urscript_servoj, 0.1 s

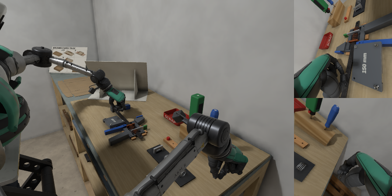R joints 34 66 -18 93 63 -67 11, 546 -439 123, 0 1 -100, 100 0 0, 0, tips 15 41 124, 23 50 125, 6 50 125, -10 41 61, -21 40 54. L joints 95 59 -105 109 70 -42 8, 511 170 57, 9 15 -99, -68 73 5, 0, tips 18 -41 106, 19 -56 107, 7 -44 64, -10 -43 58, -22 -41 52. Torso joints 280. Base. Camera 188 -630 508, 50 77 -40, 84 -54 0
servoj([0.5893, 1.1550, -0.3122, 1.6210, 1.1029, -1.1674, 0.1843]) # right
rq_move(255) # right
set_thumb([0.015, 0.041, 0.124]) # right
set_index([0.023, 0.050, 0.125]) # right
set_middle([0.006, 0.050, 0.125]) # right
set_ring([-0.010, 0.041, 0.061]) # right
set_little([-0.021, 0.040, 0.054]) # right
servoj([1.6527, 1.0212, -1.8354, 1.8992, 1.2260, -0.7417, 0.1456]) # left
rq_move(255) # left
set_thumb([0.018, -0.041, 0.106]) # left
set_index([0.019, -0.056, 0.107]) # left
set_middle([0.007, -0.044, 0.064]) # left
set_ring([-0.010, -0.043, 0.058]) # left
set_little([-0.022, -0.041, 0.052]) # left
set_torso([0.280])
set_base([0.000, 0.000, 0.0000])

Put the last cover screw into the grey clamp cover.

set_thumb([0.015, 0.044, 0.124]) # right
set_index([0.023, 0.048, 0.125]) # right
set_middle([0.006, 0.049, 0.124]) # right
servoj([1.6534, 1.0179, -1.8504, 1.9962, 0.9387, -0.8466, 0.3792]) # left
rq_move(254) # left
set_thumb([0.018, -0.043, 0.104]) # left
set_index([0.019, -0.053, 0.106]) # left
set_little([-0.021, -0.041, 0.053]) # left
